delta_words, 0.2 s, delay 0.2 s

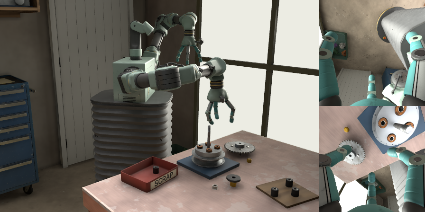R 273 438 1396, 11 99 -1, -89 10 45, 81, tips 0 -55 147, 39 22 145, -39 23 146. L 176 238 1948, 0 100 0, -17 0 -99, 142, tips 0 82 147, 71 -41 147, -71 -41 147. Base. Camera 636, 0 26 97, 100 0 0

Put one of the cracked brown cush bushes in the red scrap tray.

R left 70 down 40 near 49 tipaway 4 cw 34 tipright 3 close 34t500517492i484490487m517490487 L near 1 tipaway 0 B500500500
